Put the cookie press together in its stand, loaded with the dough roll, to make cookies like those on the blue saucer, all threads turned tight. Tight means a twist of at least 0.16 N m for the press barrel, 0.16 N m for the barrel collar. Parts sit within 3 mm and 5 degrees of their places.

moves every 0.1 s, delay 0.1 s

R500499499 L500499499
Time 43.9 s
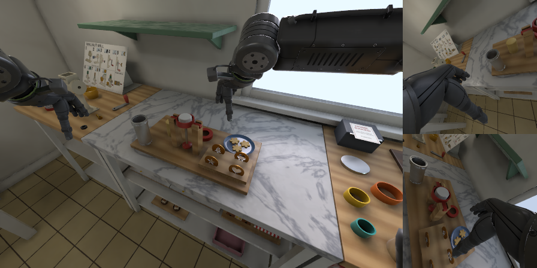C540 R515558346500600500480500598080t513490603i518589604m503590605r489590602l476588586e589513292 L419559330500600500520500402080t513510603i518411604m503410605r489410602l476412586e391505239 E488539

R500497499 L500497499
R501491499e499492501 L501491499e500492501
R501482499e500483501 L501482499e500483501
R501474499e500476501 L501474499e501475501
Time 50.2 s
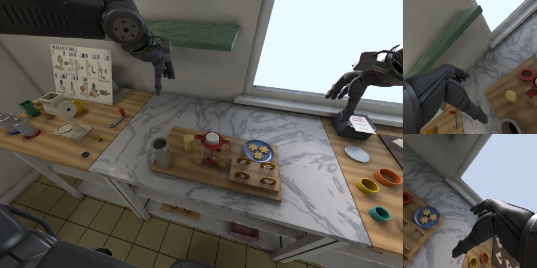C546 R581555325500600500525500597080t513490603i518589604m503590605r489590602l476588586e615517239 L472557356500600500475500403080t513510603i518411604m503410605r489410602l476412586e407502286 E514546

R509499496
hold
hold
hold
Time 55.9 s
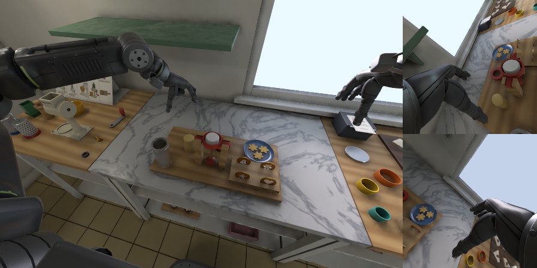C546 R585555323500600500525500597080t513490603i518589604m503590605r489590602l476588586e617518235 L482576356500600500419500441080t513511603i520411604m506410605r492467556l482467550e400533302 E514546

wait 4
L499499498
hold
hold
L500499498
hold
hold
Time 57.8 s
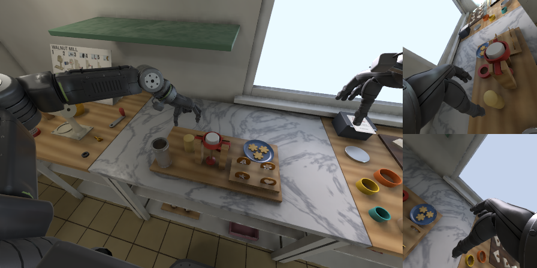C546 R585555323500600500525500597080t513490603i518589604m503590605r489590602l476588586e617518235 L485596358500600499406500467067t513500605i520421605m505419605r492467556l482467550e404544308 E514546

L500525499m500497500r500500501l500500501
L499515499
L499507499
hold
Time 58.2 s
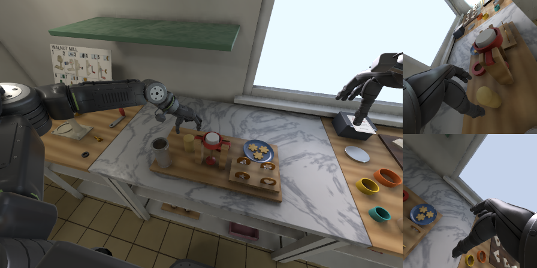C546 R585555323500600500525500597080t513490603i518589604m503590605r489590602l476588586e617518235 L486607358500600500404500473067t513500604i520421606m505420605r492466556l482467550e406548309 E514546

hold
hold
L500509495t500494500i500504500m500505500
L499519492
L499525492m500505500
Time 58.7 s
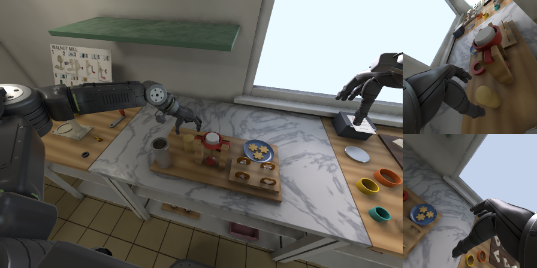C546 R585555323500600500525500597080t513490603i518589604m503590605r489590602l476588586e617518235 L485608359500600500404500473068t513501604i520420606m505421605r492466556l482467550e406549309 E514546

L499523495i500499500m500501500e503506502
L500515497t500493500i500502500m500503500r500500498l500500499
Lt500499500i500501500m500501500r499500500l501500500
Lt500498500i500501500m500502500r499500500l501500500
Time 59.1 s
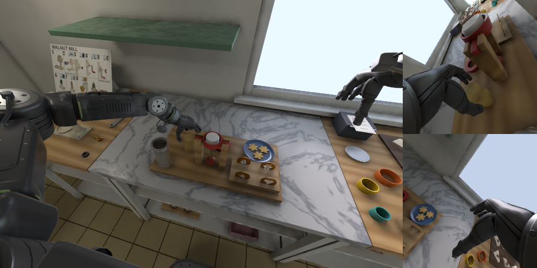C546 R585555323500600500525500597080t513490603i518589604m503590605r489590602l476588586e617518235 L485617356500600500404500473056t513494604i520424606m505426605r492466555l482467550e406551309 E514546

Lt500498500i500501500m500503500r500500501
Lt500495500i500504500m500505500
Lt500495500m500505500
Lt500495500i500504500m500505500
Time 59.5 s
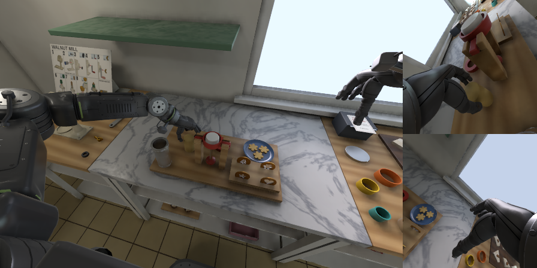C546 R585555323500600500525500597080t513490603i518589604m503590605r489590602l476588586e617518235 L485617356500600500404500473050t513491604i520426606m505430605r492466556l483467550e406551309 E514546

Lt500496500i500504500m500505500
Lt500496500i500504500m500505500
Lt500501500i500504500m500499500
Li500505500m500499500
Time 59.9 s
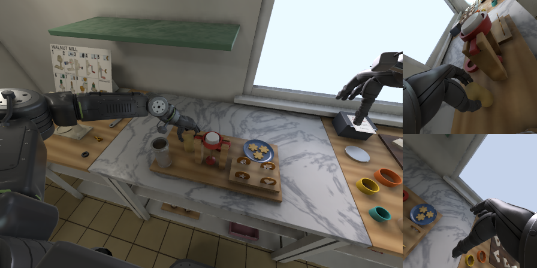C546 R585555323500600500525500597080t513490603i518589604m503590605r489590602l476588586e617518235 L485617356500600500404500473041t513487605i519432606m505434606r492466556l483467550e406551309 E514546

Li500505500
Li500505500
Lt500496500i500502500m500502500
Lt500493499i500502499m500504499r500500498l500500498
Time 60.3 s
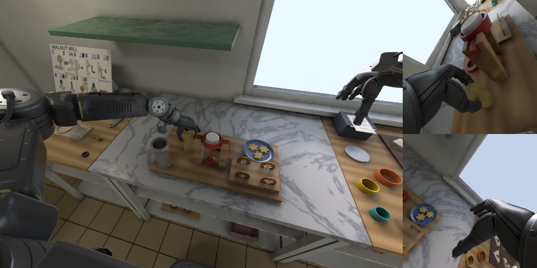C546 R585555323500600500525500597080t513490603i518589604m503590605r489590602l476588586e617518235 L485617356500600500404500473041t513489604i520436606m505433606r492466556l483467550e406551309 E514546

hold
Li500503499m500503499r500500497l500500498
Ll500500498
Lr500500498
Lr500499498l500499498
hold
L500497499
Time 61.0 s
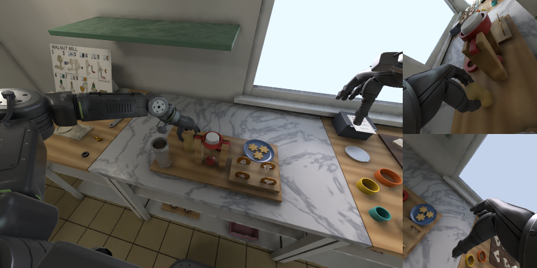C546 R585555323500600500525500597080t513490603i518589604m503590605r489590602l476588586e617518235 L485617356500600500404500473037t513486604i520436605m505435605r492466551l482466546e406551309 E514546

L500488499500502500500
L500476499500504500500
L500461499500507499500
L500448499500509499500
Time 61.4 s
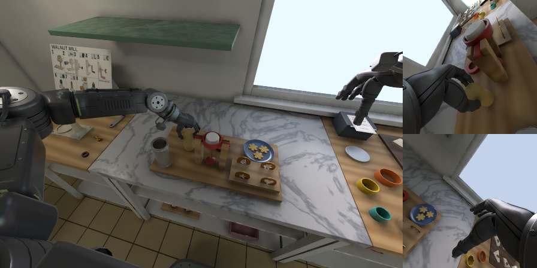C546 R585555323500600500525500597080t513490603i518589604m503590605r489590602l476588586e617518235 L485612356500600500403500476037t513485604i520437605m505436605r492466551l482466546e405550309 E514546

L500438499500510500500t501495500i500504500m500503500r500499499e501482499
L501434498500511500500e505478501
L506434494500513500500t501494500e509478503
L514440488500515500500m500503499e515478506
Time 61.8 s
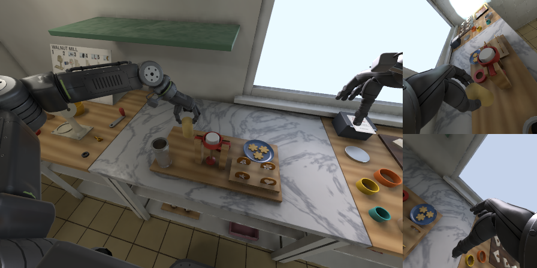C546 R585555323500600500525500597080t513490603i518589604m503590605r489590602l476588586e617518235 L486591356500600500401500488036t513485604i520437605m505436605r492465550l482466546e405544308 E514546

L527454478499517500500
L538470469499518500500
L542485465500517500500
L541494466500515500500
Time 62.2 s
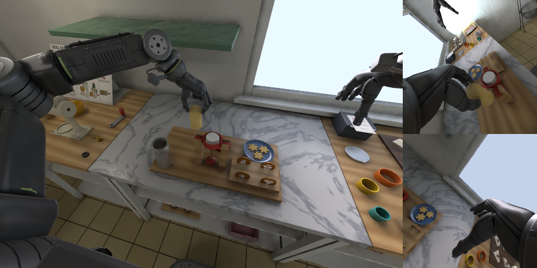C546 R585555323500600500525500597080t513490603i518589604m503590605r489590602l476588586e617518235 L496576348500600500400500509035t513485605i520438605m505437605r492465550l482466546e411538311 E514546

L532499472500512500500e522497510
L523502480500509500500e517497507
L512502488
hold
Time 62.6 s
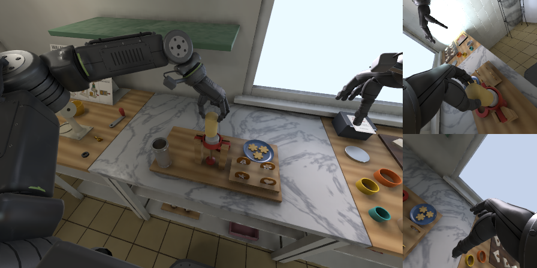C546 R584555323500600500525500597080t513490603i518589604m503590605r489590602l476588586e617518235 L507575339500600500403500524034t513485605i520438605m505437605r492465550l482466546e418536314 E514546

hold
hold
hold
hold
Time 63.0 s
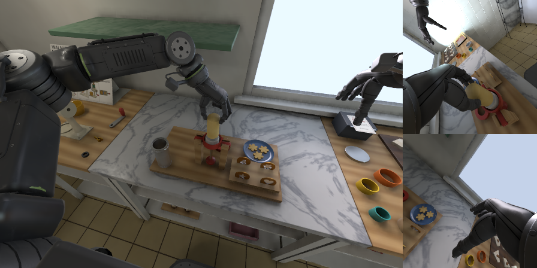C546 R585555323500600500525500597080t513490603i518589604m503590605r489590602l476588586e617518235 L508576339500600500403500524034t513485605i520438605m505437605r492465550l482466546e419536314 E514546

L500502499
L500506499
L500507499t500494499i499504500m500503500l500500499
L499506499t500495500i499503500m500502500
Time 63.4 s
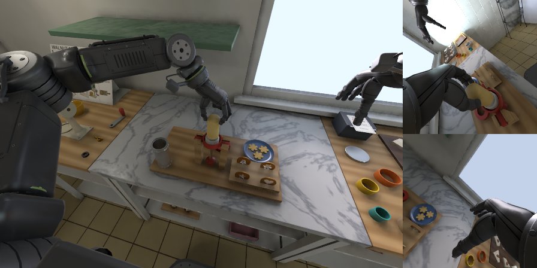C546 R585555323500600500525500597080t513490603i518589604m503590605r489590602l476588586e617518235 L508577339500600500403500524034t513484605i520438605m505437605r492465550l482466546e419536314 E514546

L499503499t500498500i500501500m500501500l501500500
Lt500501500i500499500m500499500l500500501
Lt500501500i500498500m500498500
Lt500502500i500498500m500498500
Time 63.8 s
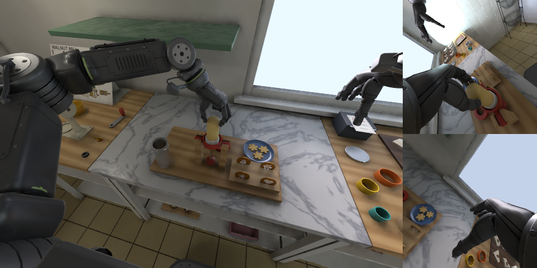C546 R585555323500600500525500597080t513490603i518589604m503590605r489590602l476588586e617518235 L508578339500600500403500524035t513485605i520437606m505436605r492465550l482466545e419537315 E514546

Lt500503500i500497500m500497500
Lt500506500i500494500m500494500r500500501
Lt500507500i500492500m500493500r500500502l500500501
Lr500500503
Lr500500502l500500501
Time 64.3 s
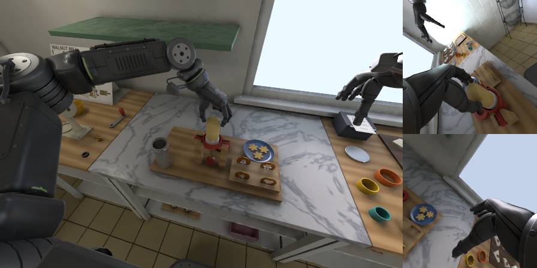C546 R585555323500600500525500597080t513490603i518589604m503590605r489590602l476588586e617518235 L508578339500600500403500524046t513490605i520432606m505431605r492465550l482466546e419537315 E514546

Lr500500502l500500501
Ll500500501
Ll500500501
Lr500501502l501501503
hold
Ll500500501
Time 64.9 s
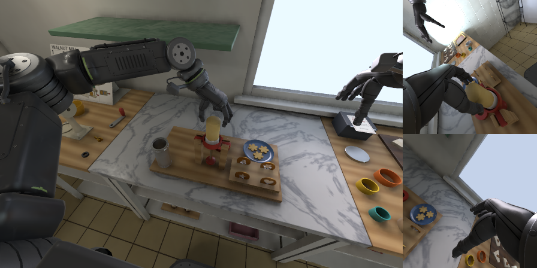C546 R585555323500600500525500597080t513490603i518589604m503590605r489590602l476588586e617518235 L508578339500600500403500524054t513494605i520428606m505428605r492465555l482467549e419537315 E514546

L499498499t500504500i500496500m500496500
L499487499t500509500i500490500m500490500
L496476499500498500500t500512500i500488500m500488500l501501501
L481476500500491500500
L464483502500483500500e467492481
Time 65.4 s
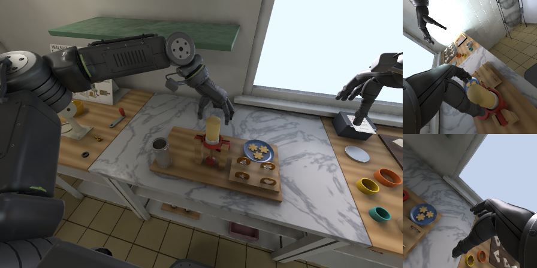C546 R585555323500600500525500597080t513490603i518589604m503590605r489590602l476588586e617518235 L507575339500600500403500524072t513503605i520418606m506419606r492466555l482467550e419536314 E514546

L449494502500476500500e453496472
L442501502500473499500e450501467
L439505503499472500500
L440506503499471500500
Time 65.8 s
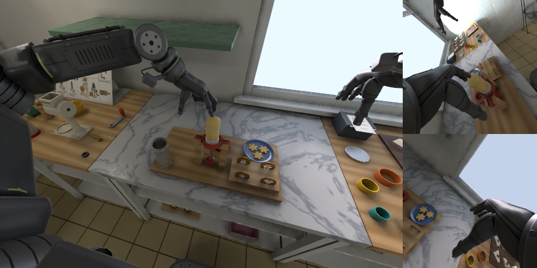C546 R585555323500600500525500597080t513490603i518589604m503590605r489590602l476588586e617518235 L492571340500600500400500498079t513507604i520415606m506415605r492466555l482468551e404534305 E514546

L442508503500472500500
L445510502500473501500
L455516502500478501500
L467522501500484501500
